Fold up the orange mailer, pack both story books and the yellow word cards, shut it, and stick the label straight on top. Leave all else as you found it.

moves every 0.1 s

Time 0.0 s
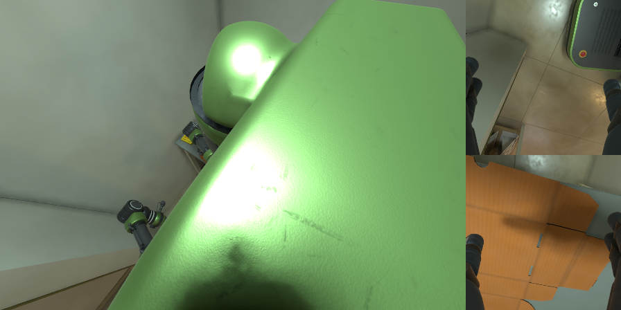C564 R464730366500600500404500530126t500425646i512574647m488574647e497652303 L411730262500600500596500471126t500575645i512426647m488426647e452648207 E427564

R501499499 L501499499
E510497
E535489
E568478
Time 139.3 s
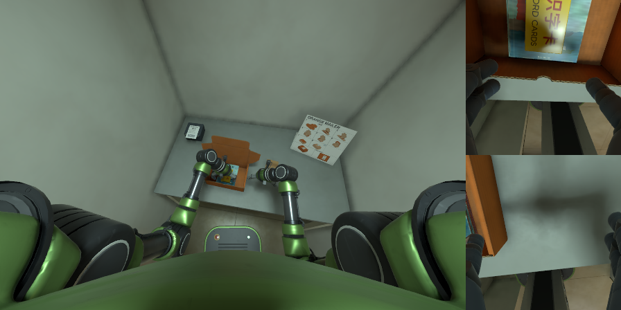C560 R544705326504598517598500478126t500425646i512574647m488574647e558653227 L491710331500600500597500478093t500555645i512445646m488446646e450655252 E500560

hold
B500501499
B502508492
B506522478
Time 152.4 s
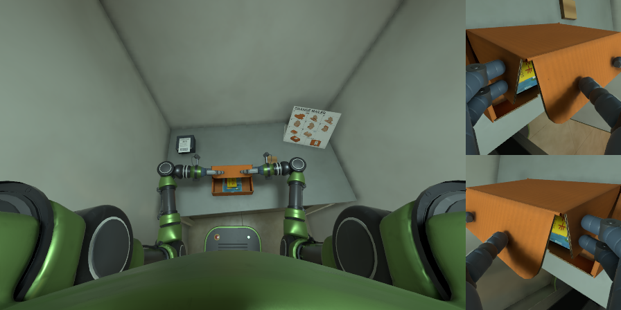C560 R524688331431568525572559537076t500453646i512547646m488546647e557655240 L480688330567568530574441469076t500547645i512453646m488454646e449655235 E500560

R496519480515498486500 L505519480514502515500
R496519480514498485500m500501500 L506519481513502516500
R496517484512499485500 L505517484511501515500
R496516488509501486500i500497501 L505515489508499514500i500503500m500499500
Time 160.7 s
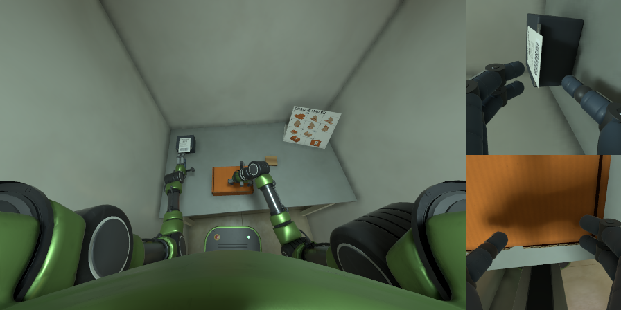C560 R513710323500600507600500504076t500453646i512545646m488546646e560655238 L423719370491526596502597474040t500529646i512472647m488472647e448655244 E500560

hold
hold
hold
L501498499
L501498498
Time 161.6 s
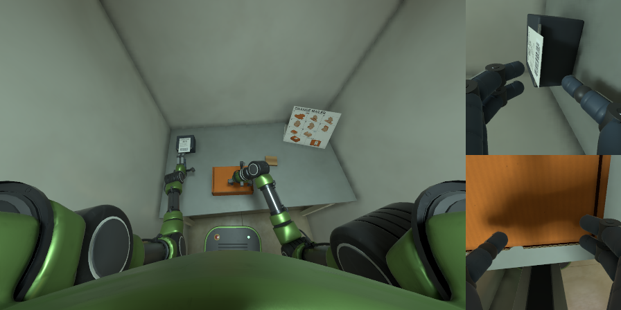C560 R513710323500600507600500504076t500453646i512545646m488546646e560655239 L423719370491526596502597474040t500529646i512472647m488472647e448655243 E500560

R521490526497500510500t500512500i500488500m500488500 L499501512t500494500i500506500m500505500
R533485541496500516500t500512500i500488500m500488500 L499502518m500505500
R539483549495499519500t500512500i500488500m500488500 L499503521t500494500i500506500m500505500
R539483548495499518500t500503500i500498500m500498500 L499502521t500494500i500506500m500505500
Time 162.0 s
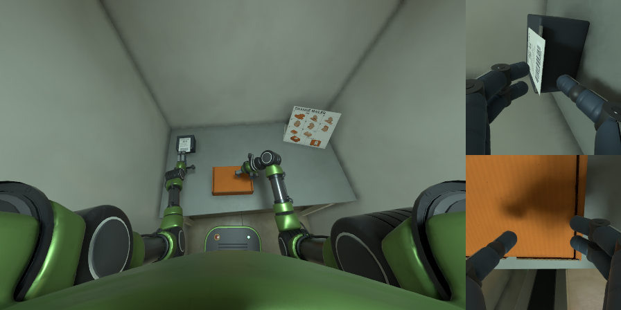C560 R522706336483599503599517504053t500464646i512534646m488535646e558655249 L423720376491526596502597474028t500523646i512478647m488477647e446655249 E500560

R534485541496499515500t500511498i500491499m500491499 L499502518t500494500i500506500m500505500
R521490525498500510500t500505500i500495500m500495500 L499501514t500494500i500506500m500505500
R510495510 L499500511t500494500i500506500m500505500
R502498501500500501500t500505500i500497500m500496500 L499500506t500494500i500506500m500505500
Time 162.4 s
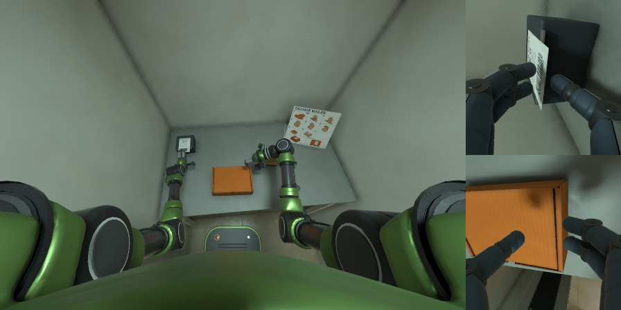C560 R531702346469595499595531503040t500471645i512528646m488529646e559653260 L422721381491526596502597474014t500515646i512485647m488483647e445654254 E500560

Rt500515496i500489498m500489498 Lt500494500i500506500m500505500
Rt500499500i500500501m500500501 Lt500494500i500506500m500505500
Ri500502501m500502501 Lt500494500i500506500m500505500
Rt500491502 Lt500495500i500506500m500505500
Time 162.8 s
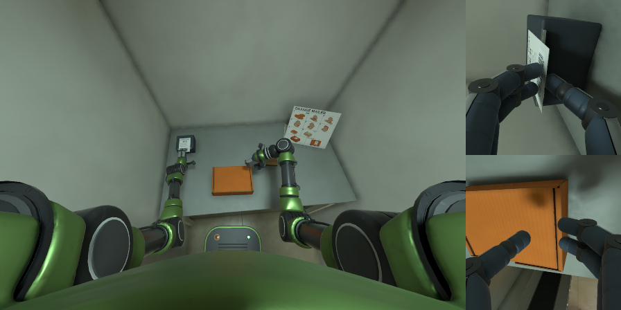C560 R531702346469595499595531504033t500475645i512525646m488525647e559653261 L422721382491526596502597474002t500508646i512491647m488488647e445654256 E500560

Li500502500m500505500
Lt500499499i500501499m500505500
Lt500497499i500504499m500503500
Lt500488494i500511495m500507496
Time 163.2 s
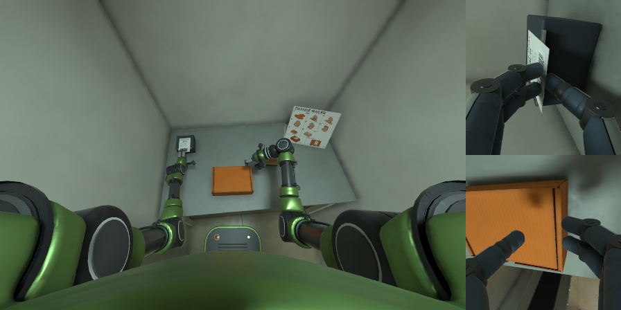C560 R531702346469595499595531504039t500471645i512527647m488527647e559653261 L422721382491526596502597474000t500508646i512492648m488492647e445654256 E500560

Lt500478488i500519491m500514492
Lt500472482i500524487m500520489
Lt500473483
hold
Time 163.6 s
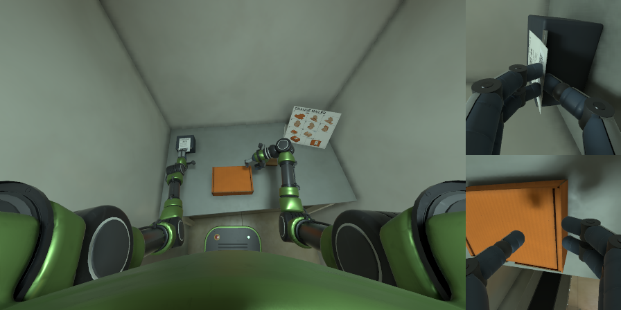C560 R531702346469595499595531504039t500471645i512527647m488527647e559653261 L422721382491526596502597474000t500505645i512493647m488493646e445654256 E500560

L500500498
Lt500475485
hold
L500497497
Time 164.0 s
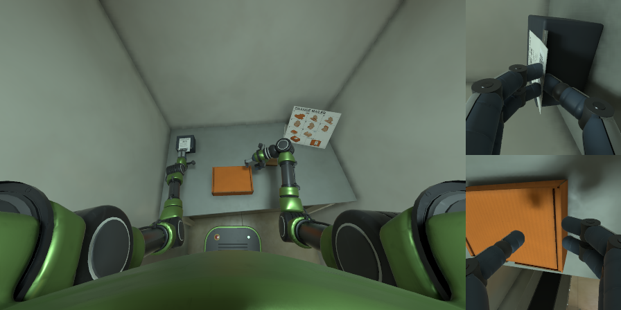C560 R531702346469595499595531504039t500471645i512527647m488527647e559653261 L422720382491526596502597474000t500505645i512493647m488493646e445654256 E500560

L500493496
L501488494
L501483491
L501476491
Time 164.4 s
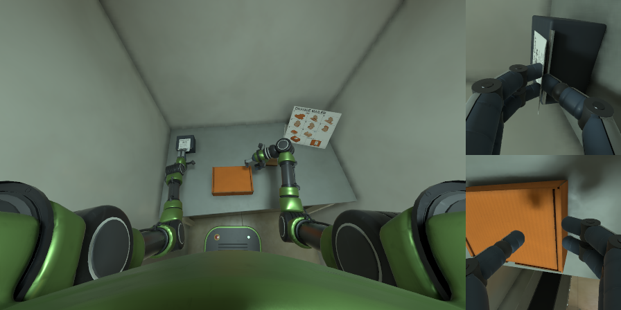C560 R531702346469595499595531503039t500471645i512527647m488527647e559653261 L422717381491526596502596474000t500504645i512493647m488493646e445654253 E500560

L500473493
L500472496
L500472498
L500476499
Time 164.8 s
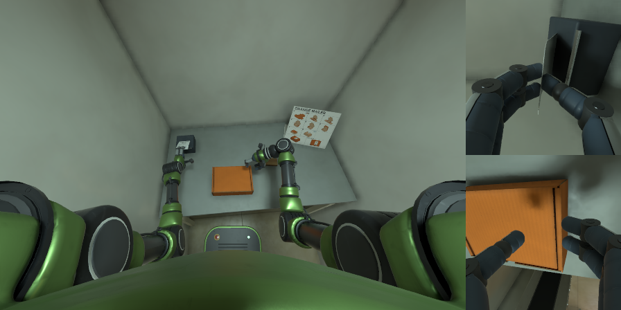C560 R531702346469595499595531504039t500471645i512527647m488527647e559653261 L422708379491526596502596474000t500504645i512493647m488493646e446655249 E500560

L500480499
L500488499
hold
hold
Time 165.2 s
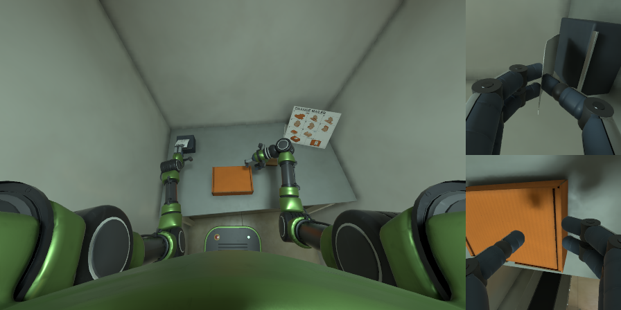C560 R531702346469595499595531504039t500471645i512527647m488527647e559653261 L422703379491526596502596474000t500504645i512493647m488493646e447655248 E500560

hold
L512499492
L526498483
L541497473499501500500
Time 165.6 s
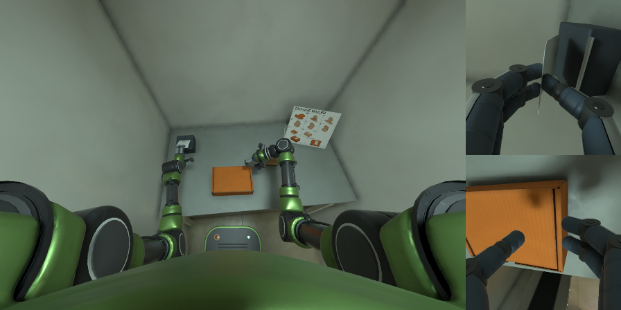C560 R531702346469595499595531503039t500471645i512527647m488527647e559653261 L426703377491526596502596474000t500504645i512493647m488493646e448655244 E500560

L550496467498501500500
L555496463498502500500
L557497462t500477486i500524487m500520489
L557497463499502499500
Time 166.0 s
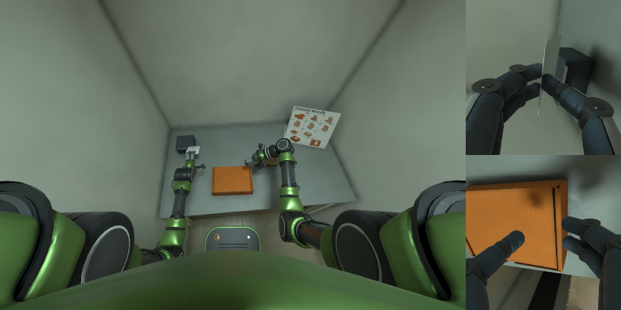C560 R531702346469595499595531504039t500471645i512527647m488527647e559653261 L444702365492529595502596471000t500504645i512493647m488493646e447654232 E500560

L557497463498502499500
L557497463
L557497462498502500500
L557497462498502500500
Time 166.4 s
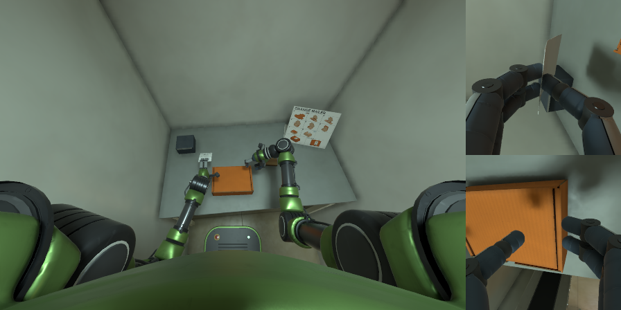C560 R531702346469595499595531504039t500471645i512527647m488527647e559653261 L465701352493531595502595469000t500504645i512493647m488493646e441653224 E500560

L558497463
L558497463498502499500
L558497463498502499500
L557497463498502500500
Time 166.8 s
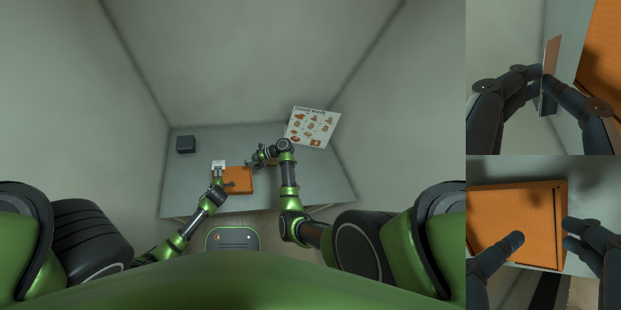C560 R531702346469595499595531504039t500471645i512527647m488527647e559653262 L485700339495533594502594467000t500504645i512493647m488493646e433652227 E500560

L556497463498502500500
L550498467
L541498474498501500500
L526499484
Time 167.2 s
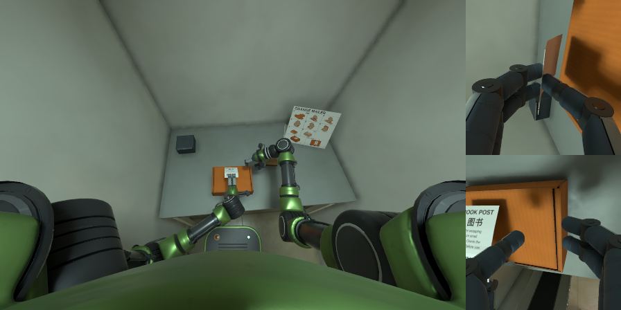C560 R531702346469595499595531504039t500471645i512527647m488527647e559653261 L503699327496535594501594465000t500504645i512493647m488493646e433653234 E500560

hold
R500499499 L503500497
hold
hold
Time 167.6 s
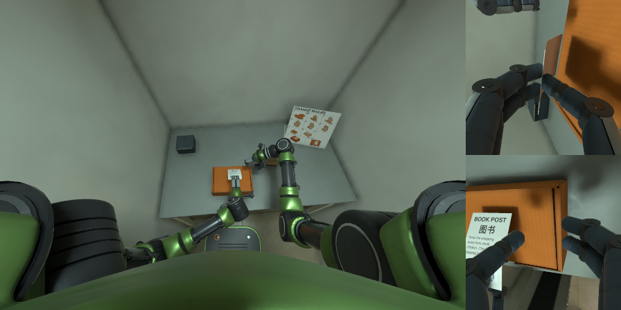C560 R531702346469595499595531504039t500471645i512527647m488527647e559653261 L506699325496536593501593464000t500504645i512493647m488493646e434654236 E500560

L500510498498500499500
R498500499 L500519498496500499500
R488502498500500496500 L500524498496500500500
R475505497500500492500 L500523498496501500500
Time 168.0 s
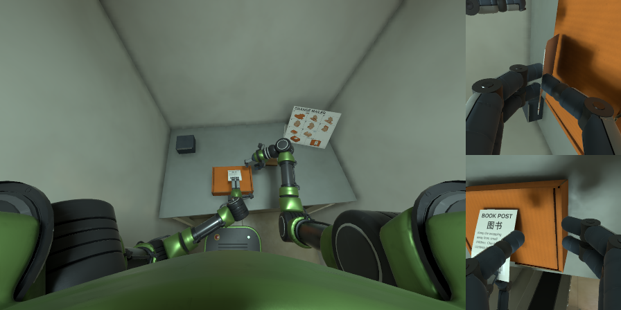C560 R530702346470595499595530503039t500471645i512527647m488527647e559653261 L506704325496539592501592461000t500504645i512493647m488493646e435654236 E500560

R459508496501500488500 L500519498496501500500
R450509495501500485500 L499515497495500500500m500521488
R451509495501500486500 L499510497495500499500
R458509496501500487500 L500506497
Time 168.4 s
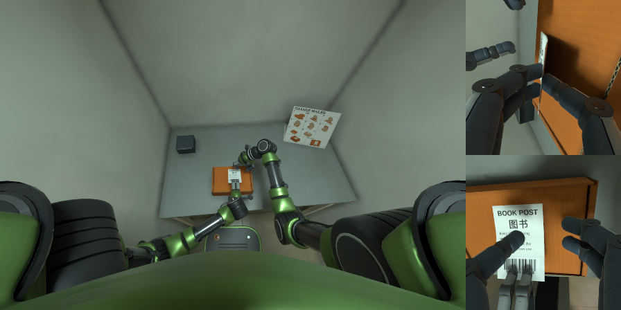C560 R515706345486599499599514504039t500471645i512527647m488527647e555653261 L506711324497544590501590456000t500504645i512493647m488493646e436654237 E500560

R468516497501500489500 L500502498498500500500
R477523498501500490500
R487524498501500493500
R495520498
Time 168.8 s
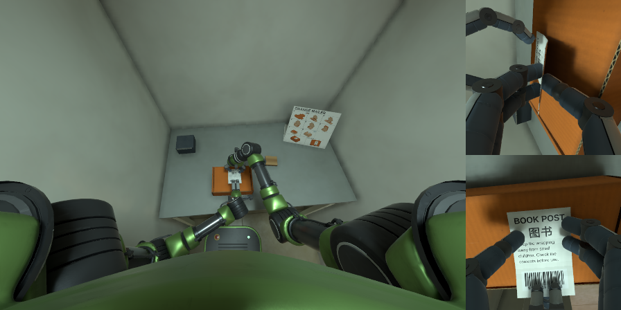C560 R506713345499600500600501504039t500471645i512527647m488527647e551653264 L506711324497545589501589455000t500504645i512493647m488493646e436654237 E500560

R499514499
R500508499 L500500500499500500500
R500504498 L500502500493500500500
R500502496 L500504501487500499500
